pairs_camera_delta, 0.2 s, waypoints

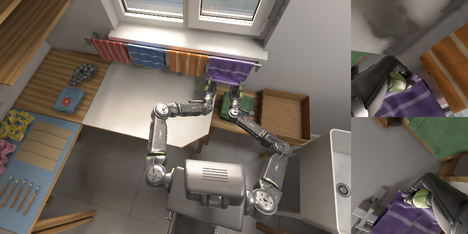R 413 -209 1093, 18 -97 -15, 18 -11 98, 0, tips 15 41 125, 20 53 126, 4 47 126, -12 47 122, -28 49 109. L 225 -251 1121, 19 -97 -14, -19 11 -98, 0, tips 14 -39 125, 20 -52 126, 4 -51 126, -12 -47 121, -27 -49 109. Base. Camera 1887, -7 -39 -92

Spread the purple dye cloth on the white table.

R: position x=-6 y=+15 z=-20 rotation rx=-0.5 ry=-0.5 rz=+0.3 grip=+1 thumb thumb_x=+3 thumb_y=+25 thumb_z=-10 index index_x=-1 index_y=-14 index_z=-6 middle middle_x=+1 middle_y=-7 middle_z=-4 ring ring_x=+0 ring_y=+0 ring_z=+0 little little_x=+0 little_y=+0 little_z=+0 | L: position x=-8 y=+17 z=-19 rotation rx=-1.0 ry=-0.1 rz=+0.1 thumb thumb_x=+4 thumb_y=-26 thumb_z=-11 index index_x=-1 index_y=+15 index_z=-7 middle middle_x=+1 middle_y=+6 middle_z=-3 ring ring_x=+0 ring_y=-1 ring_z=+1 little little_x=+0 little_y=+0 little_z=+0 | base forward=+0 left=+0 turn_left=+0.0
